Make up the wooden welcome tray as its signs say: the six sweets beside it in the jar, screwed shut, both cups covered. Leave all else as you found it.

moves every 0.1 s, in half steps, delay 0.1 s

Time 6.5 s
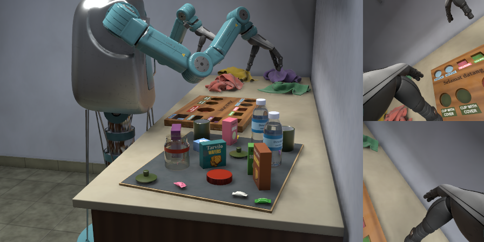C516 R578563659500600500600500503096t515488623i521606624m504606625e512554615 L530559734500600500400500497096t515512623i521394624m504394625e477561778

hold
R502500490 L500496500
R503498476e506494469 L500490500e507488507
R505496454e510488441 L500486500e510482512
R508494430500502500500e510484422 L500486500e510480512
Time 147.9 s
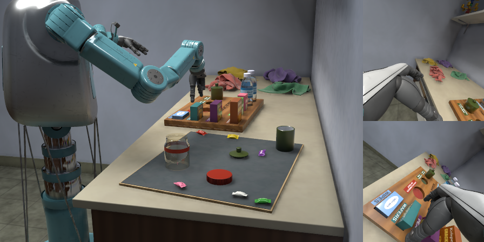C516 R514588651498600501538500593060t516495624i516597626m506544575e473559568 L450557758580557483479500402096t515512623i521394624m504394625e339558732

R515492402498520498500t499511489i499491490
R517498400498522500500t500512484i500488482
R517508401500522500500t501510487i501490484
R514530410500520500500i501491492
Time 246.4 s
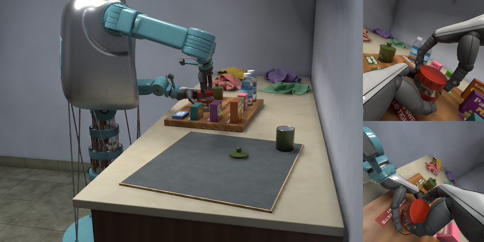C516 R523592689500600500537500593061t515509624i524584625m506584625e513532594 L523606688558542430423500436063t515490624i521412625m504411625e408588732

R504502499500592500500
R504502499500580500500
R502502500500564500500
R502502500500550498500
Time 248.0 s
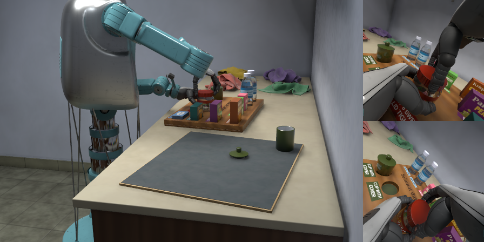C516 R523592688501600500600499509060t511508624i525583625m508584625e512549614 L523605687556542429421500438062t513489624i521412625m505410626e410588734

R502502500500528502500t517542490m497479495
R502502498498526500500
R502502498498520500500t519543490i495480497
Lt509460490
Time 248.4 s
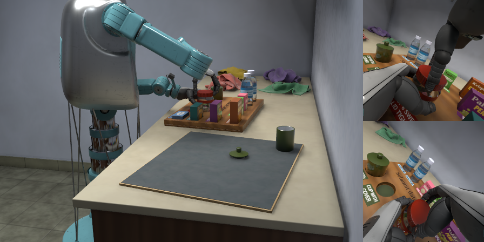C516 R523592689500600500600500495060t509508624i526582625m507584625e511551618 L523605687555542428421500439062t513489624i522413626m505411626e410588734

Rt521543490i494479497
hold
Rt522543489 Lt506473495i498519498m499512498
Lt501494500i500504500m500503500
Rt523543489 Lt500501500i500499500m500499500
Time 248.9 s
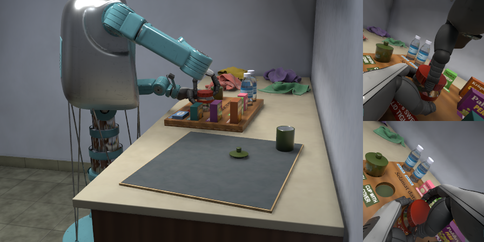C516 R523592689500600500600500494060t510508624i525582625m506583625e511551618 L523606687555542428420500439062t513489624i522413626m505411626e410588735

Lt500501500i500499500m500499500
Rt507543489m501485496 Lt499502500i500499500m500498500
R501502504t498542491m502487497 Lt499502500i500499500m500498500
Rt495541491 Lt500508499i499495500m500494499
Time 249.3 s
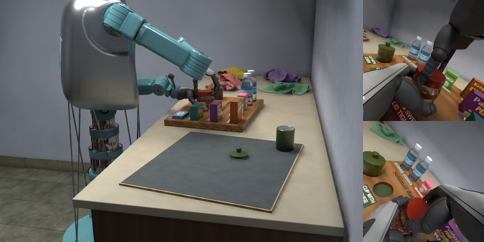C516 R523592688500600500600500491058t531508624i521584625m504579624e511551618 L523606688557543429422500437067t513491624i522409625m505408626e409588733

Rt494542491 Lt501514500i499488500m499487499
Rt493542491i500478497 Lt502513500i498489499
Li499494499m499495499
Rt494541491m502485496 Lt501502500m500501500
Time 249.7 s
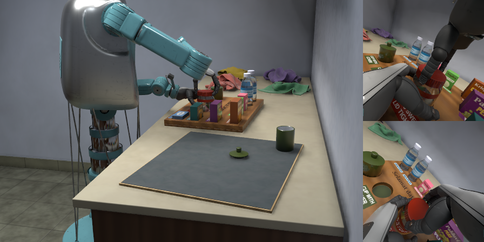C516 R524592688500600500600500490059t527508624i522584626m504580625e511551619 L523606688558543430423500437092t514504624i521397625m505397625e408588732

Li500499500m500503500
Rt496541491 Lm500504500
hold
hold
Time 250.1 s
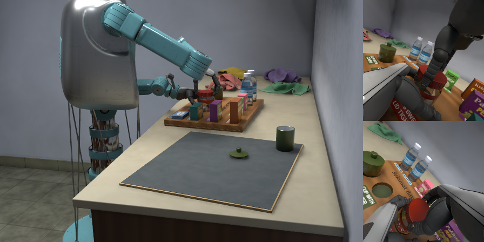C516 R524592688500600500600500490060t521508625i523584626m504582625e511552619 L523606688558542430423500436093t515506624i521397625m504399625e408588732

Rt498541490m502482495
Li500502500
Li500503500
Li500503500
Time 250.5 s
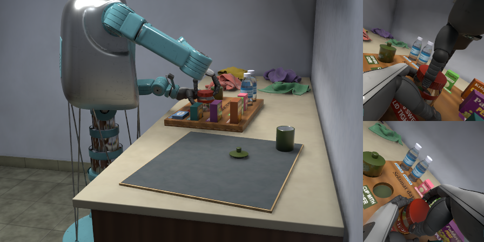C516 R523592688500600500600500490060t517508624i524584626m506583625e511552619 L523606688558542430423500436092t515506624i521398625m504400625e408588732

hold
Rt501535494i498481498m501484497
Rt500515499i499492500m500493499 L495494507
Rt500499500i500501500m499500500 L488488514
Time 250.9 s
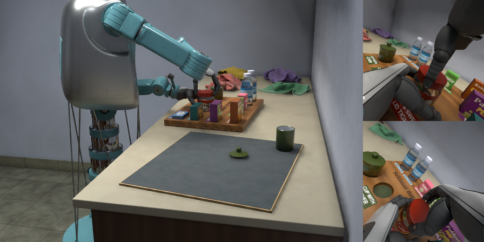C516 R523592688500600500600500491060t515508624i524584626m506583625e511552619 L523605688558542430423500436091t515506624i521401625m504400625e408588732

Rm500501500 L480482524
Rt501499500i500502500m500502500 L472474534
Rt500499500i499502500m501502500 L468468538
Rt500496500i499504500m500504500 L468468538
